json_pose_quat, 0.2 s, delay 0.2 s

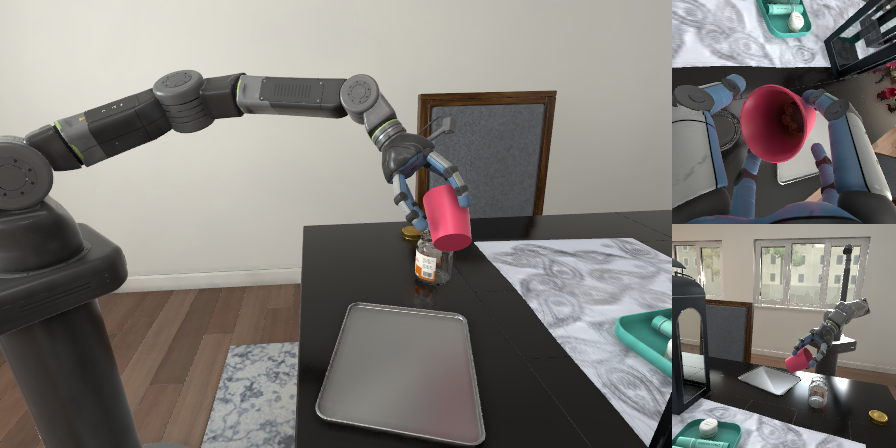R 483 -604 173, -3 -73 -69, -99 11 -7, 116, tips 0 -66 147, 40 0 153, 0 66 147, -40 0 153. Camera -87 -862 391, 69 62 -37, 66 -75 -2
{"arm": {"position": [0.483, -0.604, 0.173], "rotation": [0.271, 0.600, -0.695, 0.288], "gripper": 0.116, "thumb": [0.000, -0.066, 0.147], "index": [0.040, 0.000, 0.153], "middle": [0.000, 0.066, 0.147], "ring": [-0.040, 0.000, 0.153]}}

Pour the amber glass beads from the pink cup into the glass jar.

{"arm": {"position": [0.485, -0.603, 0.172], "rotation": [0.285, 0.600, -0.690, 0.288], "thumb": [0.000, -0.066, 0.146], "index": [0.033, 0.000, 0.152], "middle": [0.000, 0.066, 0.146], "ring": [-0.032, 0.000, 0.152]}}
